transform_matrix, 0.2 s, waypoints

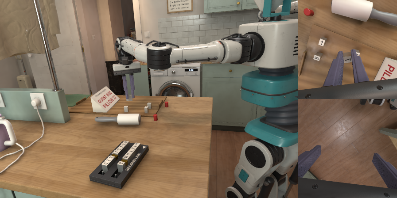R 374 -343 174, 0 0 -100, 0 100 0, 128. L 421 558 102, 1 0 -100, 24 97 0, 19. Base. Camera -518 904 433, 85 -41 -34, -46 -89 -8
right matrix: -1.000 0.000 -0.001 0.374 0.000 1.000 0.001 -0.343 0.001 0.001 -1.000 0.174; gripper: 0.128
left matrix: -0.970 0.241 0.005 0.421 0.241 0.971 0.004 0.558 -0.004 0.005 -1.000 0.102; gripper: 0.019
base: 0.000 0.000 0.000

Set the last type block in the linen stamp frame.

right matrix: -1.000 0.000 0.000 0.374 0.000 1.000 0.000 -0.343 0.000 0.000 -1.000 0.174
left matrix: -0.946 0.325 -0.001 0.364 0.325 0.946 -0.004 0.587 0.000 -0.004 -1.000 0.102; gripper: 0.000
